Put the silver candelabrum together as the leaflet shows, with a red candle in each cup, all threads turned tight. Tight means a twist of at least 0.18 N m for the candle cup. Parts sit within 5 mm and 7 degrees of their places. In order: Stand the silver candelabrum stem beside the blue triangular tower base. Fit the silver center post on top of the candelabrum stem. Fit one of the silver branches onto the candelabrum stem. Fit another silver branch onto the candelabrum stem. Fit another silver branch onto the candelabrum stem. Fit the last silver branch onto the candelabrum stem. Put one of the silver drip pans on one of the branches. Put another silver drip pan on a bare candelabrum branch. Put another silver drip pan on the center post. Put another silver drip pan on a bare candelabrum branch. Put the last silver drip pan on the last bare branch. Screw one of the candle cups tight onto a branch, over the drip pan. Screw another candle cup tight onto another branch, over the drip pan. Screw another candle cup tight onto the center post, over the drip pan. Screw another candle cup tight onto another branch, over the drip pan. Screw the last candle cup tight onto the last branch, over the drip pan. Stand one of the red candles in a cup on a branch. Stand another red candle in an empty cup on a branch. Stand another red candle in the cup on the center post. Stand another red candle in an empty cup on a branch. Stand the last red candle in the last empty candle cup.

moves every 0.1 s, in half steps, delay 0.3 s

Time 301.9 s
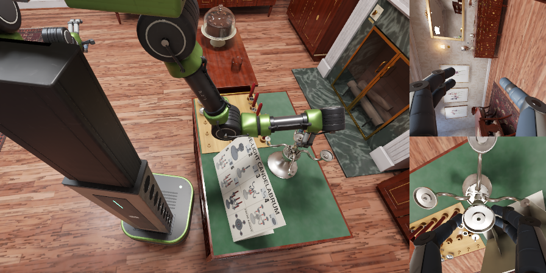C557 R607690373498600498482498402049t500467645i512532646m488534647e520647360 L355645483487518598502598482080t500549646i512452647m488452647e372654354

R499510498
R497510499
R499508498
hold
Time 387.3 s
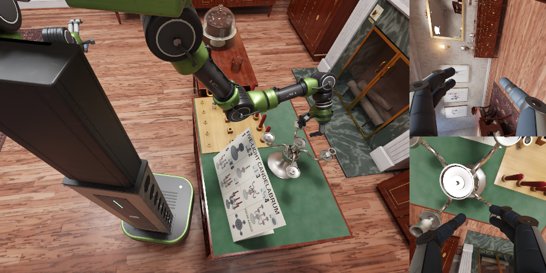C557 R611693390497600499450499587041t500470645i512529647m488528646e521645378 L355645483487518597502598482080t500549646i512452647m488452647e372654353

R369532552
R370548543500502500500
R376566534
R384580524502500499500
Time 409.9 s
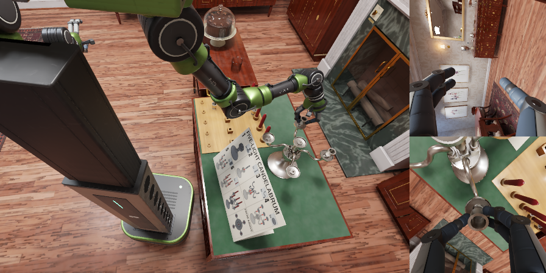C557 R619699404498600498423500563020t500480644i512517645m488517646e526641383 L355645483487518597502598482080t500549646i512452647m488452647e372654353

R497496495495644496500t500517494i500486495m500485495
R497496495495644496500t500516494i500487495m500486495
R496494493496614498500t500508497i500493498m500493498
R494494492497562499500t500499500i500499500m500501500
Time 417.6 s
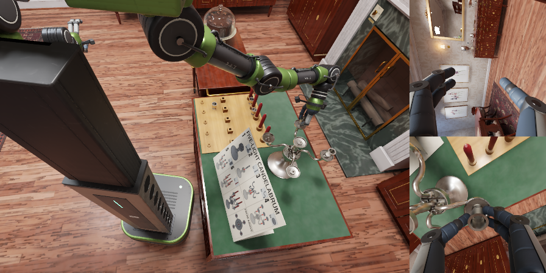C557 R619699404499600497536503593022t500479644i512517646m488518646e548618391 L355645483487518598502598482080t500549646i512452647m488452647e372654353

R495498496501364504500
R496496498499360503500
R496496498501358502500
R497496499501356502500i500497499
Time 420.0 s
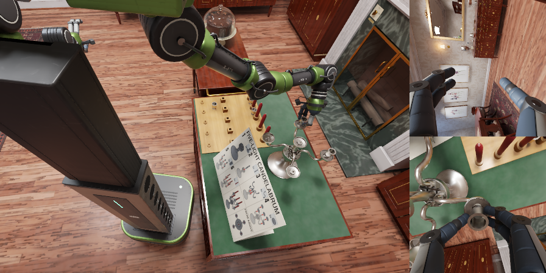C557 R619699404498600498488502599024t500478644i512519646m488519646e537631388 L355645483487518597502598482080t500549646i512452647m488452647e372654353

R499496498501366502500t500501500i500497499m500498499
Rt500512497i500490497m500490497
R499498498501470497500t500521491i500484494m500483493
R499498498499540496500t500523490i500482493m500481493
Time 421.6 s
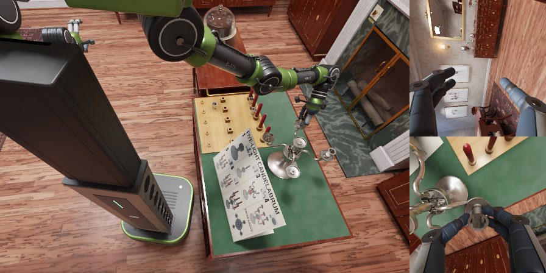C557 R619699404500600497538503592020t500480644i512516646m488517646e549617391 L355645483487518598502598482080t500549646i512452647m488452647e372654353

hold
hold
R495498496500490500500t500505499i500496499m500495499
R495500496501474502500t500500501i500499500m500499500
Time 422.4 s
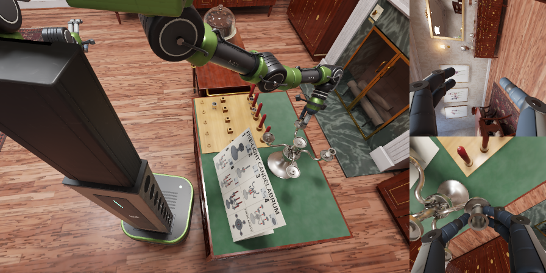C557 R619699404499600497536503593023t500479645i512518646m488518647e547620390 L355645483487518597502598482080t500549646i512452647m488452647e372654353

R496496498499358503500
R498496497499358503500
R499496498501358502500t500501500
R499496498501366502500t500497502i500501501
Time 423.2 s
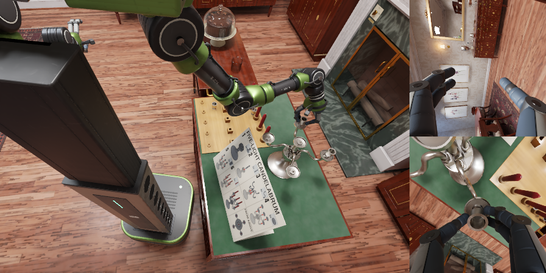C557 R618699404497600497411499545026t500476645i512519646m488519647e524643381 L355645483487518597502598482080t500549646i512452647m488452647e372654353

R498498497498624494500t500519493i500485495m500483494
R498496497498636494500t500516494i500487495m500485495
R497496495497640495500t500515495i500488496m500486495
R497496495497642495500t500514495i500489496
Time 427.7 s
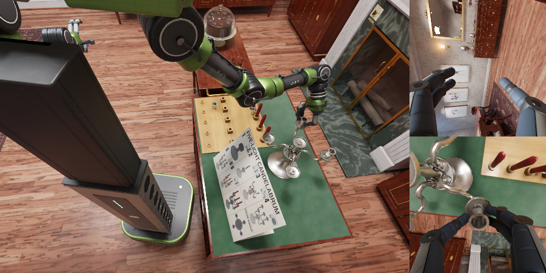C557 R619699403497600498464501593027t500478644i512522646m488522647e535633387 L355645483487518597502598482080t500549646i512452647m488452647e372654353

R500496500499502503500t500503501i500496500m500495500
Rt500503501i500496501m500499501
Rt500503499i500498499m500498499
R499498498500500500500t500514494i500490496m500490496
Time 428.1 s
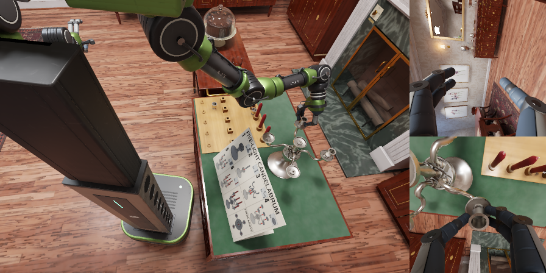C557 R619699404497600497465501594023t500479645i512519646m488520646e536633387 L355645483487518598502598482080t500549646i512452647m488452647e372654353

Rt500523489i500483493m500482493
Rt500524488i500481492m500481492
R497496499499514498500i500480492m500480492
R497496499499538498500t500523489
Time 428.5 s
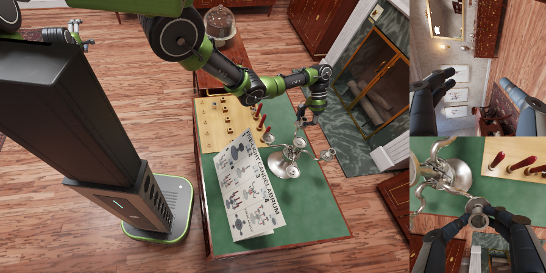C557 R619699404496600497465501594020t500481644i512518646m488518646e536632387 L355645483487518598502598482080t500549646i512452647m488452647e372654353

R497496499499560498500
R498496497498574497500
R498494497496566498500
R498494497497542499500
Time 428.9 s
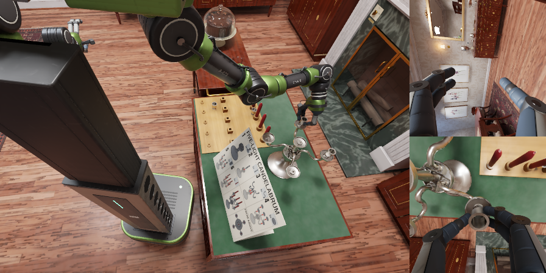C557 R619699404496600498481502598019t500482644i512518646m488518646e539629389 L355645483487518598502598482080t500549646i512452647m488452647e372654353

hold
hold
hold
hold
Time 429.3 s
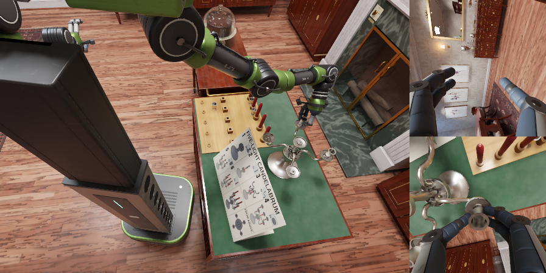C557 R619699403496600497509503600019t500482644i512518646m488518646e545623390 L355645483487518598502598482080t500549646i512452647m488452647e372654353

Rt500518493i500485495m500485495
R497496499t500506498i500495499m500495499
Rt500499500i500501500m500501500
Rt500498500i500502500m500502500
Rt500498500i500503500m500503500
Rt500497500i500504500m500504500
Rt500492500i500508500m500507500
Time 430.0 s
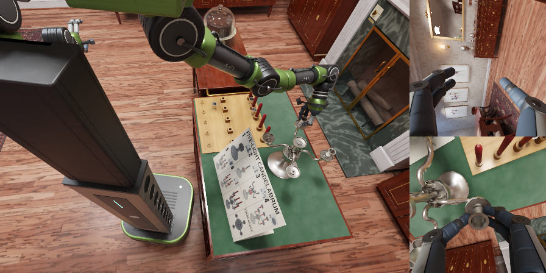C557 R619699404496600497510503599023t500480644i512519646m488519646e545622390 L355645483487518597502598482080t500549646i512452647m488452647e372654353

Rt500493501m500507500
hold
hold
hold
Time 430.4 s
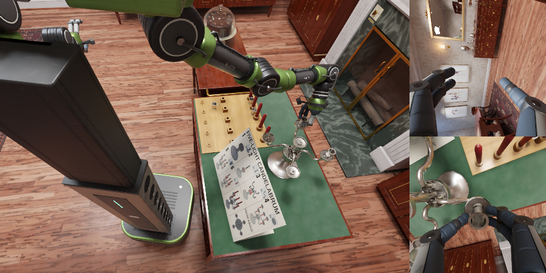C557 R619699404496600497510503599034t500474644i512525646m488525646e545622390 L355645483487518598502598482080t500549646i512452647m488452647e372654353

hold
R496498498502492499500t500503500i500499500m500499500
R499498498502478499500t500510498i500493499m500493499
R499498498503442501500t500501500i500499500m500499500
R499498498504412502500t500510497i500492498m500492498
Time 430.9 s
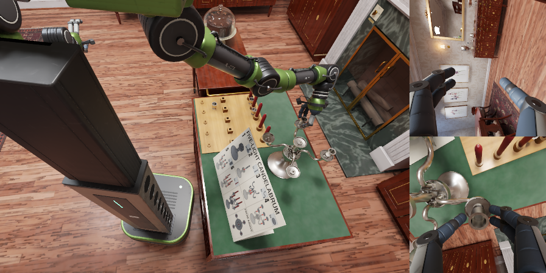C557 R619699404496600497510503599040t500471645i512528646m488528646e545623390 L355645483487518597502598482080t500549646i512452647m488452647e372654353

R496498498501422502500t500498501i500499501m500499501
Rt500506499i500496500m500496500
Rt500496501i500502501m500502501
hold
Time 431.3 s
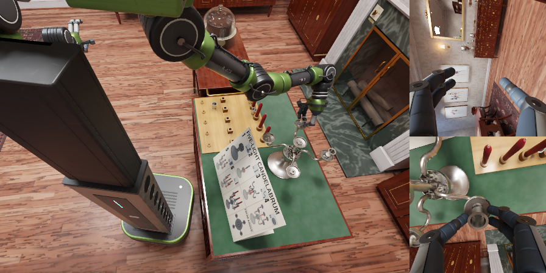C557 R619699404496600498477501597027t500479644i512522645m488523645e538631388 L355645483487518597502598482080t500549646i512452647m488452647e372654353

R499498498
Rt500498501
Rt500502500i500499500m500499500
R498498497501502502500t500511497i500492498m500492498
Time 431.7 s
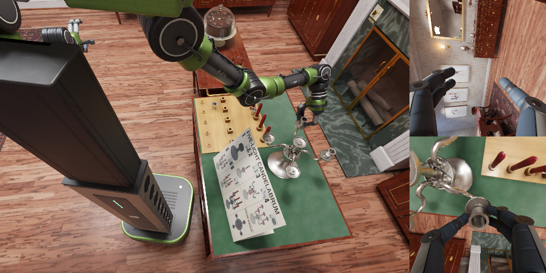C557 R619699404497600497464502593031t500476645i512523646m488523646e536632387 L355645483487518597502598482080t500549646i512452647m488452647e372654353

Rt500505500i500496500m500496500
Rt500503501i500497501m500497501
Rt500502500i500498500m500499500
Rt500513494i500490496m500490496
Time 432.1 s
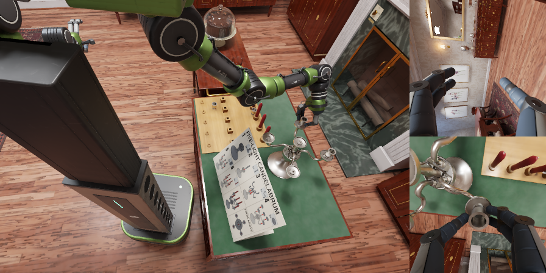C557 R619699404496600497465501594023t500480644i512520646m488520646e537632387 L355645483487518598502598482080t500549646i512452647m488452647e372654353

Rt500522489i500482493m500483493
Rt500523488i500481492m500482492
R497498499500514500500t500523489i500480492m500481493
R497496499499538498500
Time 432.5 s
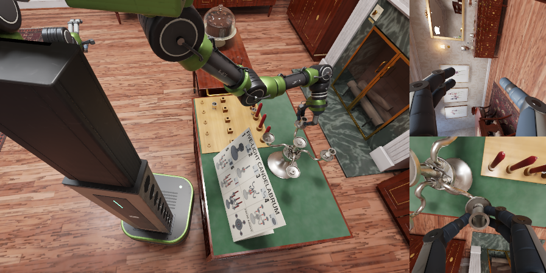C557 R619699403496600497465501594020t500482644i512519646m488519645e537632387 L355645483487518597502598482080t500549646i512452647m488452647e372654353

R497496499499560498500
R497496499496574498500
R496496498496566498500
R496496498497542499500
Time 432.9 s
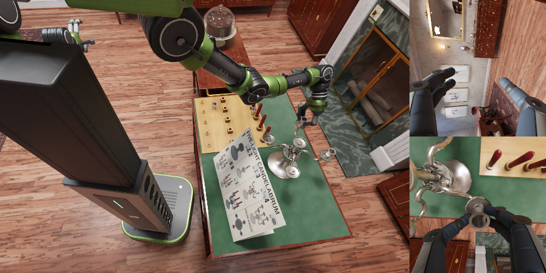C557 R619699403496600498481501598019t500483643i512519646m488518645e540629388 L355645483487518598502598482080t500549646i512452647m488452647e372654353

hold
hold
hold
hold
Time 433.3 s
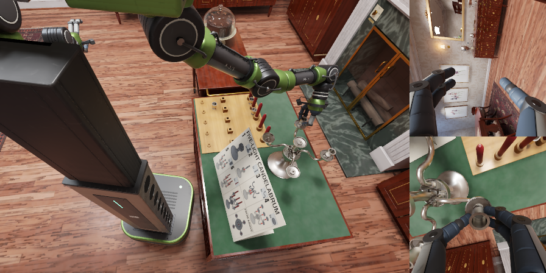C557 R619699403496600498509503600019t500483643i512519646m488518645e545622390 L355645483487518598502598482080t500549646i512452647m488452647e372654353

Rt500517493i500485495m500486495
R499496498t500506498i500495499m500495499
Rt500499500i500501500m500501500
Rt500498500i500502500m500502500
Rt500498500i500503500m500503500
Rt500497500i500504500m500504500
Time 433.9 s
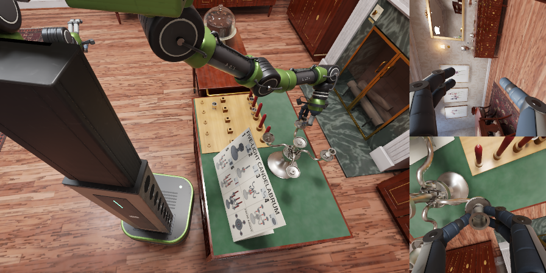C557 R619699403496600498510503599021t500481644i512519646m488519646e546622390 L355645483487518597502598482080t500549646i512452647m488452647e372654353

Rt500492500i500507500m500507500
Rt500493501
Rt500495501
Rm500502501
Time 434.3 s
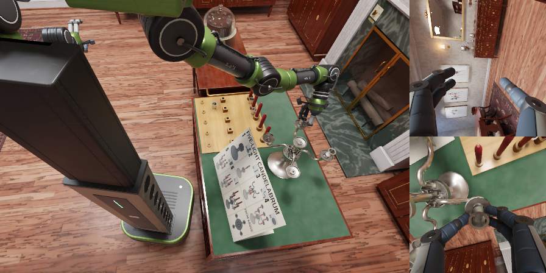C557 R619699403496600498510503599031t500476644i512524646m488524646e546622390 L355645483487518597502598482080t500549646i512452647m488452647e372654353

Rt500498501
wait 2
R497498499500492500500t500503499i500499500m500498499
R497498499500478500500t500510497i500494499m500493498
R497498499503448501500t500502500i500500501m500499500
R499498498504418502500t500509498i500493499m500492499
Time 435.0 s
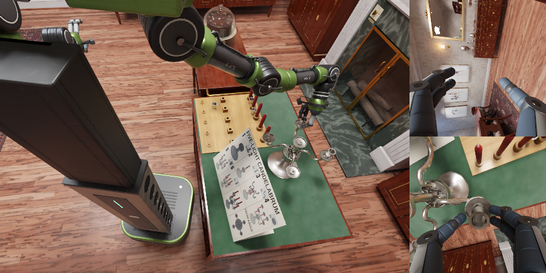C557 R619699403496600498510503599041t500470646i512528646m488528647e546622390 L355645483487518597502598482080t500549646i512452647m488452647e372654353

R499498498506396501500t500499501i500499501m500500501
R498496497503394501500t500506499i500494499m500495499
R498496497502422499500t500496502i500501501m500502501
R498496497502456499500t500497501
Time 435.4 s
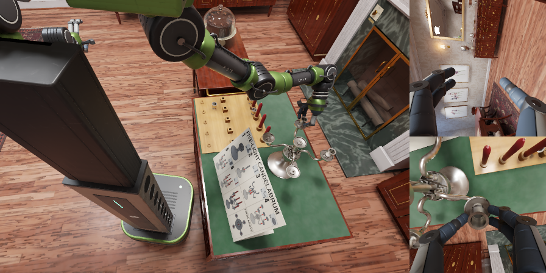C557 R619699404495600498478501598028t500478644i512524646m488522646e538630388 L355645483487518597502598482080t500549646i512452647m488452647e372654353

Rt500496501
Ri500501500
hold
hold
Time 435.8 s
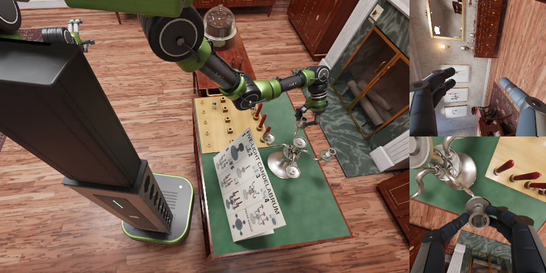C557 R619699404496600498441499580031t500476645i512523647m488523646e532636385 L355645483487518597502598482080t500549646i512452647m488452647e372654353

R496498498499502498500t500502499i500498499m500498499
R494498499t500509497i500493498m500493498
R494498499497502499500t500505500i500495500m500495500
hold
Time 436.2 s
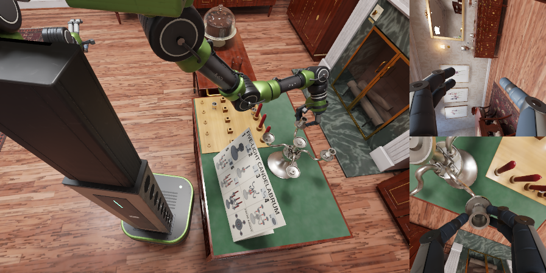C557 R620699404496600498440499580032t500475645i512524647m488523647e532636385 L355645483487518597502598482080t500549646i512452647m488452647e372654353

Rt500502500i500498500m500499500
Rt500513495i500490497m500491497
Rt500522489i500483493m500483493
R498498497502504499500t500523488i500481492m500482492
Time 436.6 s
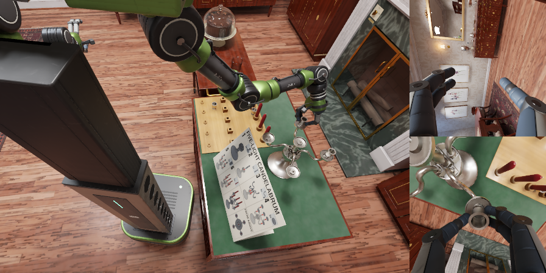C557 R619699404496600497440500580024t500479645i512520647m488520646e532636385 L355645483487518597502598482080t500549646i512452647m488452647e372654353

R498498497499526498500t500524489i500480492m500481493
R496496498499552498500t500523490m500481493
R496496498496574498500
R496496498496582498500
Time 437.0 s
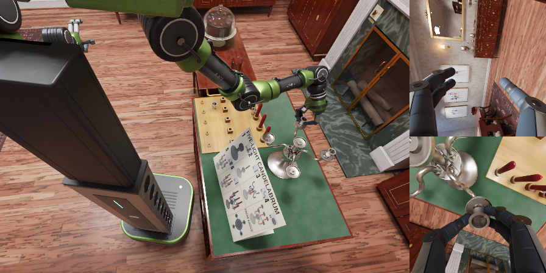C557 R619699404496600497442500581019t500482643i512519646m488518645e532636386 L355645483487518598502598482080t500549646i512452647m488452647e372654353

R498496497496586498500
R498496497496582498500
R498496497496560498500
hold
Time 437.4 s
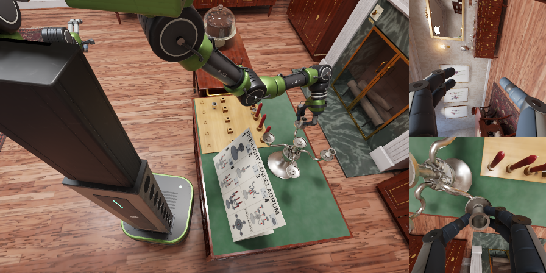C557 R619699404496600497478502598019t500482644i512519646m488518645e540628389 L355645483487518598502598482080t500549646i512452647m488452647e372654353

hold
R498496497500504500500
R496496498
hold
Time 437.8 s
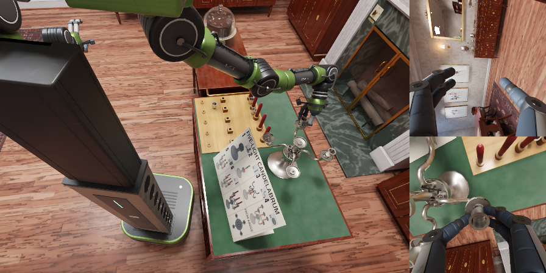C557 R619699403496600497509504599019t500482644i512519646m488518645e545622390 L355645483487518598502598482080t500549646i512452647m488452647e372654353

hold
hold
Rt500512496i500490497m500490497
Rt500501500i500499500m500499500
Rt500499500i500501500m500501500
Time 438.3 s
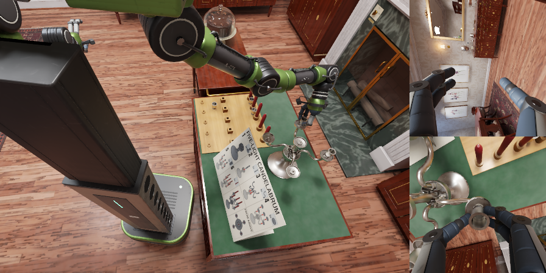C557 R619699403496600497510504599023t500480644i512520646m488519646e545622390 L355645483487518597502598482080t500549646i512452647m488452647e372654353

Rt500498500i500503500m500502500
Rt500497500i500503500m500503500
Rt500493500i500507500m500507500
Rt500493500m500508500
Rt500494501
hold
Ri500501500
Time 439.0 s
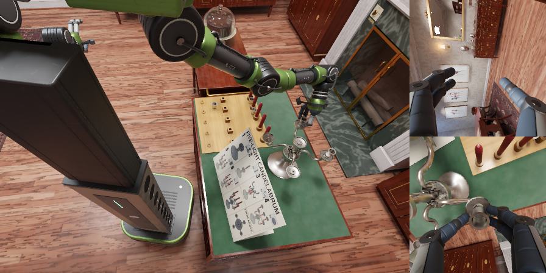C557 R619699403496600497510504599035t500474644i512526646m488525646e545622390 L355645483487518598502598482080t500549646i512452647m488452647e372654353

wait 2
R499498498500492500500t500502500i500499500m500499500
R499498498503478501500t500509498i500493499m500494499
R499498498503448501500t500504500i500496500m500496500
R499496498504418502500i500499500m500499500
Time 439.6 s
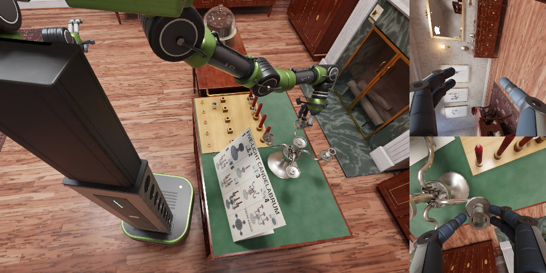C557 R619699403496600497510504599040t500471645i512528646m488529646e545622390 L355645483487518598502598482080t500549646i512452647m488452647e372654353

R497498499504396502500t500509498i500493499m500493499
R497496499504392502500t500499501i500500501m500499501
R498496497500420500500t500497501
R498496497t500495501
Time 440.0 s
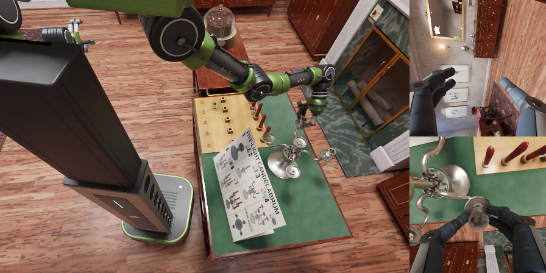C557 R619699404496600498471501596029t500478645i512523646m488524646e538631388 L355645483487518597502598482080t500549646i512452647m488452647e372654353

hold
Rt500499500
hold
hold
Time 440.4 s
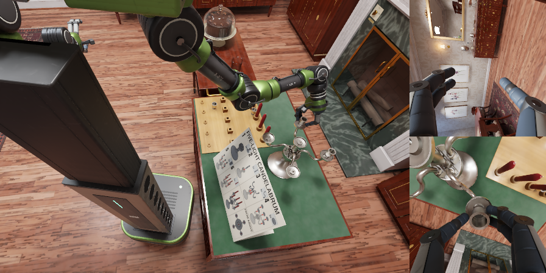C557 R619699403496600496440501580032t500475645i512523647m488524647e532636385 L355645483487518597502598482080t500549646i512452647m488452647e372654353

R497498499503500501500t500502499i500497499m500498499
R497498499504502499500t500509497i500492498m500493498
Rt500505500i500495500m500495500
Ri500501500
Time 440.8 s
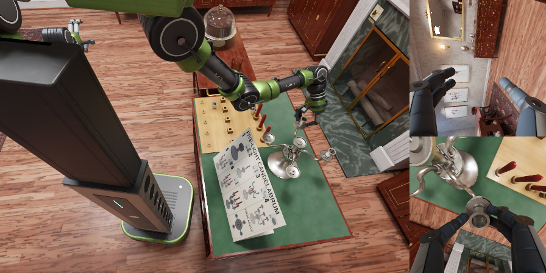C557 R619699404496600496440501580032t500475645i512523647m488523647e531636385 L355645483487518597502598482080t500549646i512452647m488452647e372654353

Rt500501500i500498499m500499500
R496498498t500512495i500489496m500491496
Rt500521490i500482493m500484493
R496496498500504500500t500516493i500486495m500488495
R496496498499526498500i500486495m500488496
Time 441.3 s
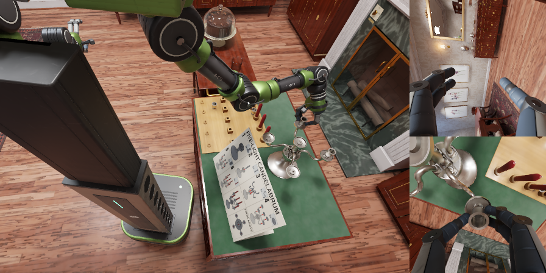C557 R619699404497600498441500580022t500480644i512520646m488519646e531637385 L355645483487518597502598482080t500549646i512452647m488452647e372654353

R496496498499552498500
R496496498496572498500
R499496498496582498500
R498496497496586498500
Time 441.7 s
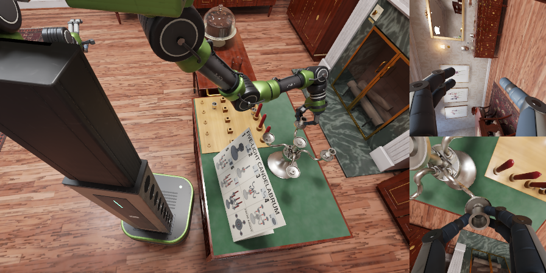C557 R619699404497600498451500587020t500481643i512519646m488518645e533635386 L355645483487518598502598482080t500549646i512452647m488452647e372654353

R498496497496584498500t500516494i500484495m500487496
R498494497497560499500t500519492i500482494m500485495
Rt500521491i500480493m500483494
Rt500523489i500480492m500483493
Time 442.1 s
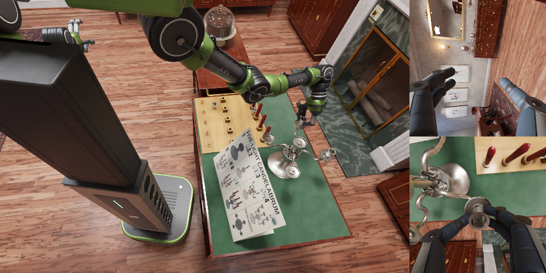C557 R619699404497600498496502600020t500481643i512519646m488517645e541627389 L355645483487518598502598482080t500549646i512452647m488452647e372654353

R496496498500504500500
hold
hold
Rt500512496i500490497m500491497
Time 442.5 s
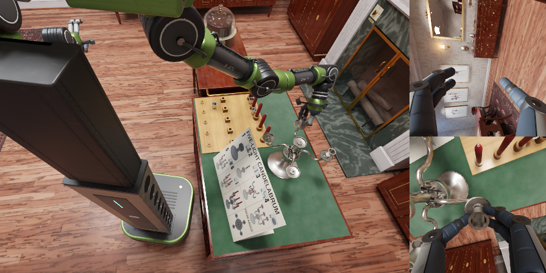C557 R619699404497600498510503599019t500481643i512518646m488517645e545623390 L355645483487518598502598482080t500549646i512452647m488452647e372654353

Rt500499500i500499500m500499500
Rt500499500i500501500m500501500
Rt500498500i500502500m500502500
Rt500497500i500504500m500503500
Rt500494500i500507500m500508500
Rt500493501i500508500m500510500
Ri500505500m500507500
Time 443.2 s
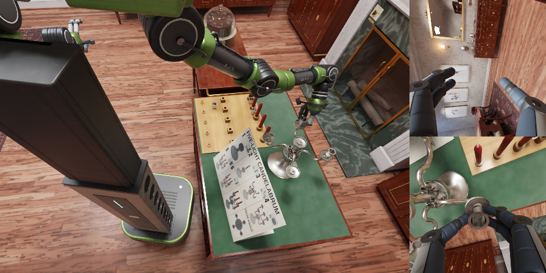C557 R619699404497600498510503599026t500478644i512521646m488520646e545623390 L355645483487518597502598482080t500549646i512452647m488452647e372654353

Rm500503501
hold
hold
hold
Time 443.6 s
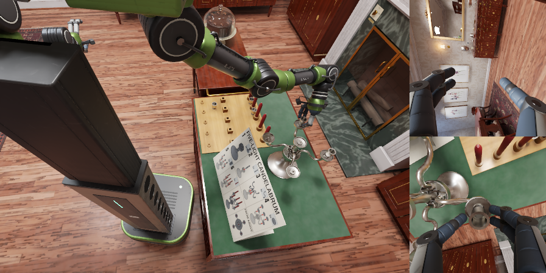C557 R619699404497600497510503599040t500471645i512528646m488529647e545623390 L355645483487518597502598482080t500549646i512452647m488452647e372654353

R499498498500492500500t500502500i500498500m500498500
R499498498501478502500t500509498i500493499m500493498
R499498498503442501500t500501500i500499500m500498500
R499498498504412502500t500509498i500492498m500491498
R496496498503422501500t500499502i500499501m500500501
Rt500506499i500495499m500495499
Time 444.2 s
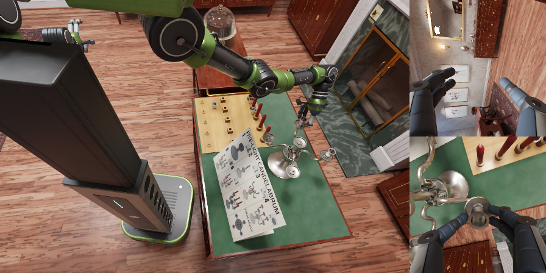C557 R619699404496600498498502600032t500476644i512525646m488524646e543625390 L355645483487518597502598482080t500549646i512452647m488452647e372654353

Rt500496501i500502501m500503501
R499498498499494498500m500502501
Rt500496501
hold
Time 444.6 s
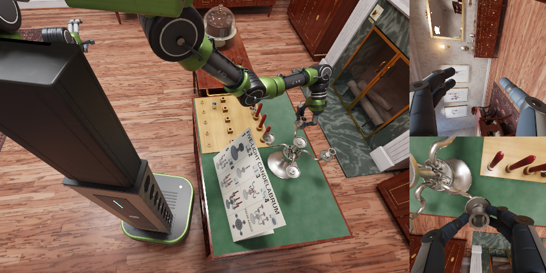C557 R619699404497600498465501594026t500479644i512522646m488521646e536632387 L355645483487518597502598482080t500549646i512452647m488452647e372654353

hold
R496498498t500502500i500498500m500497500
R494498499499502498500t500509497i500493498m500492498
Rt500505500i500495500m500494500
Rt500503501i500500501m500495500
